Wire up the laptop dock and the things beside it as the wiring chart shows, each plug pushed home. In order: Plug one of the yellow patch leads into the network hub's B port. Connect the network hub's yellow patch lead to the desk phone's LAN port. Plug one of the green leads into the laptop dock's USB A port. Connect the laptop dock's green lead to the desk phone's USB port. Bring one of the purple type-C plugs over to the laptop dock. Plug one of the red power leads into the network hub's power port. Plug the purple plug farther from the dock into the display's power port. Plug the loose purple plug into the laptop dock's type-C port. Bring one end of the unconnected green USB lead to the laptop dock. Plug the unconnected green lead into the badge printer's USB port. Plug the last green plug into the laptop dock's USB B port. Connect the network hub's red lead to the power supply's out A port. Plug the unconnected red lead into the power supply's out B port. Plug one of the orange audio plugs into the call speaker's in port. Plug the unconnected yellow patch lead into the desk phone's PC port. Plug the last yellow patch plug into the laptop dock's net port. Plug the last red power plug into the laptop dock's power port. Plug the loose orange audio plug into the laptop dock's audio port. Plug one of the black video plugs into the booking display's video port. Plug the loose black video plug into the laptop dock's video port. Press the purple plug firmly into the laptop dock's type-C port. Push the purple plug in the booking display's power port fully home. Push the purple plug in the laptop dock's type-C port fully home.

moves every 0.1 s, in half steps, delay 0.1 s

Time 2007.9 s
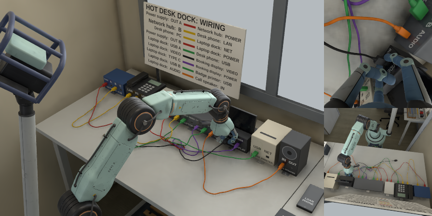C535 R546782581514597520566476571031t500528602i517515647m486513647e465701525

R504500502500494500500
R504502502500494500500
R504502502500494500500
hold
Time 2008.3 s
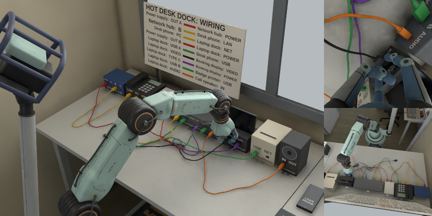C535 R547782581513597520562476575031t500528602i517516647m486513647e466701525

hold
hold
hold
hold
hold
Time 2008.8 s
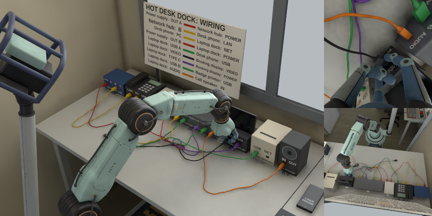C535 R547782581513597520562476575030t500528603i517516647m486512647e466701525

R503500501502498499500
R503502501502494499500
R503502501500494500500
R503502501500494500500
hold
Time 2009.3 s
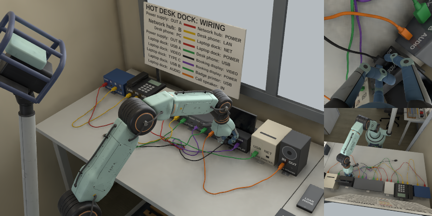C535 R547782581513597521559476577031t500528602i517516647m486513647e466701525

hold
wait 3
Ri506491498m494503500
Ri509487497m491505500
Ri510485496m490507499
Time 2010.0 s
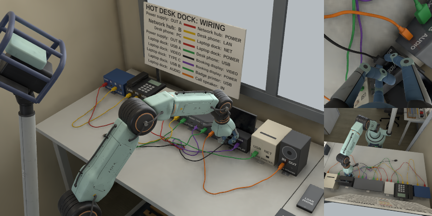C535 R547782581512597521558475578031t500528602i518515647m485513646e466701525

Ri505495499m490509501
Ri497505502m492511502
Ri494509503m496512504
Rm501512504
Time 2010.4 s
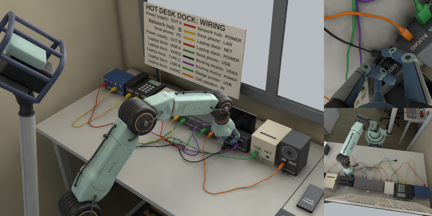C535 R547783581512597521558475577036t500528603i525504645m479513645e466701525

Rm506512503
Ri499501500m508511502
Rm510510499
Rm510508497
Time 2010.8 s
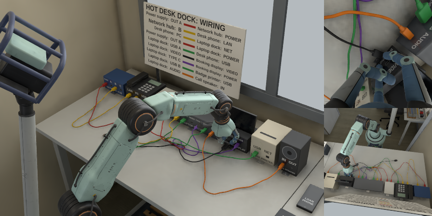C535 R547782580513597521559475577034t500528603i520511647m482516649e466701525

Rm506507495
Rm498508496
Rm491507497
Rm487506499
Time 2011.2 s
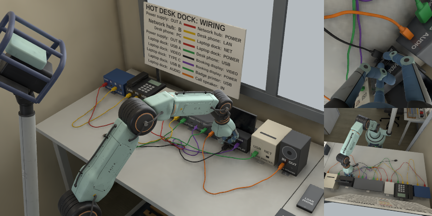C535 R547783580512597521559475577030t500528602i520511647m490515644e466701525

Rm480507503
Rm479508507
Rm489506506
Rm502506504
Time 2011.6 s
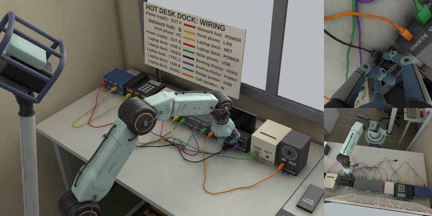C535 R547782581513597522558475577036t500528603i520511647m476513645e466701525

Rm513507503
Rm520509500
Rm525509496
R496500498m522508492
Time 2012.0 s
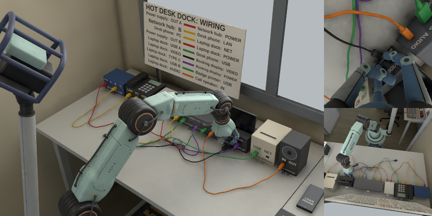C535 R547782580513597521559475577033t500528602i520511647m482514649e466701525

R491500492m509507493
R488500488m488505499
R488500488m481495502
R493500492m483492504
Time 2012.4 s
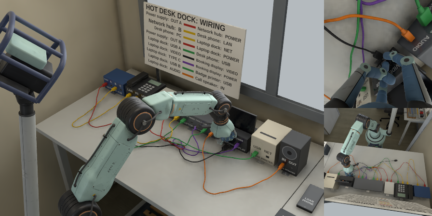C535 R545783579512597522558475578032t500528603i520511647m498521642e465699524

Rm491493503
Rm496496502
hold
Rm499498500
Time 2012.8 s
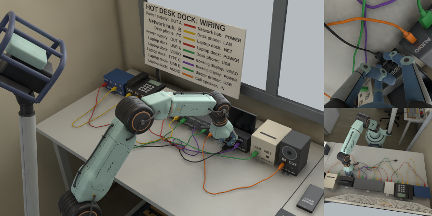C535 R544783578512597522558475578033t500528602i520511647m481513646e464699523

hold
hold
Ri488494500m511493500
hold
hold
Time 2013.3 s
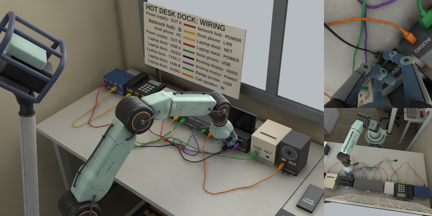C535 R544783578512597521558475578030t500528602i518510647m482510647e464699523

hold
hold
Rm501500500
hold
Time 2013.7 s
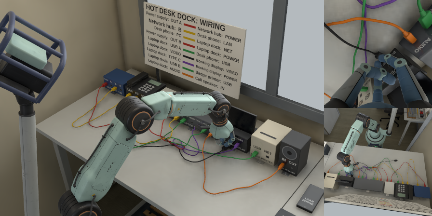C535 R544783578512597521558475578016t500528603i508505647m491505647e464699523

hold
hold
R499502503500502500500
R500504507497506499500
R502504511497508499500t500500499
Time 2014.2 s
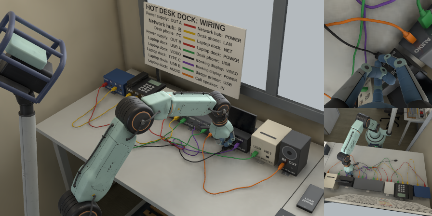C535 R544783578513597521559476577016t500528603i508505647m491505647e464699523

R500506512499508498500
R501506509498506497500t500501500
R500504507499506498500t500500501
R500504504
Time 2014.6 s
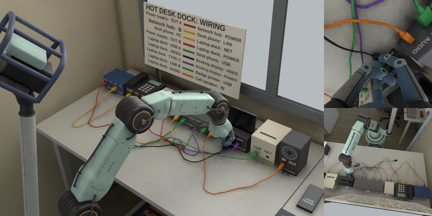C535 R545784581515597519563476574016t500529602i508505647m491505647e464700525

hold
hold
hold
hold
R498502501499500498500
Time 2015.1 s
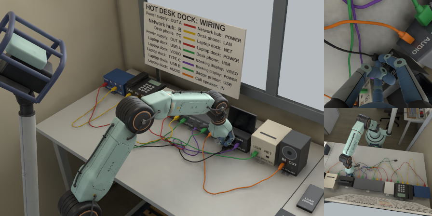C535 R545784581515597519564476573016t500528603i508505647m491505647e464700525

R498504501t500500499
R498506501
R500508500
R500506500
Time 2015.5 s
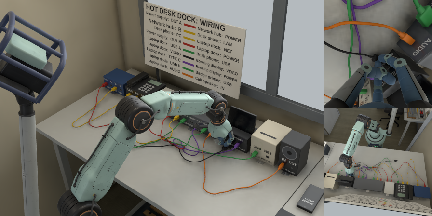C535 R544785581516597518563476573016t500528602i508505647m491505647e464700526

R500506500t500500501
R500500500
hold
Rm499500501
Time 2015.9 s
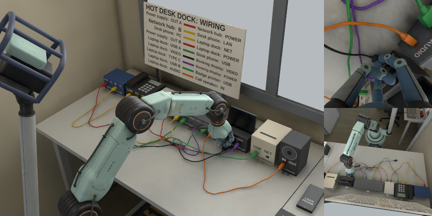C535 R544786581516597518563476573015t500528603i508505647m492505646e464700526

hold
hold
Rt500500499m498500500
hold
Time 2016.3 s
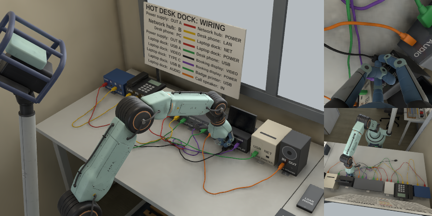C535 R544786581516597518563476573015t500528603i508505647m492505647e464700526

hold
hold
Rt500500501m500500501
Rm501500501
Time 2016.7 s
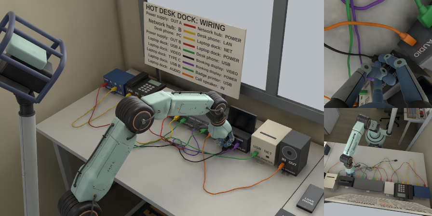C535 R544786581516597518563476573016t500528602i508505647m491505646e464700526

hold
Rm502501500
hold
Rm501501499
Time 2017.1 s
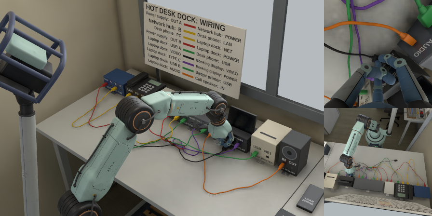C535 R544786581516597518563476573015t500528603i508505647m492505647e464700526

Rt500500499m499500499
Rm498500499
Rm498499500
hold
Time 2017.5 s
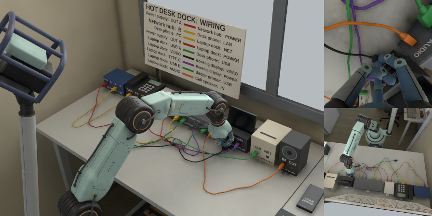C535 R544786581516597518563476573015t500528602i508505647m492505646e464700526

Rm500500501
R498500501t500500501
R496500500
R494502501
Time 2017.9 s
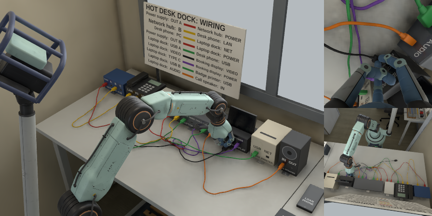C535 R544786581516597518563476573016t500528602i508505647m491505647e464700526

R494500501
R496500500
R496502500t500500499
R494502501
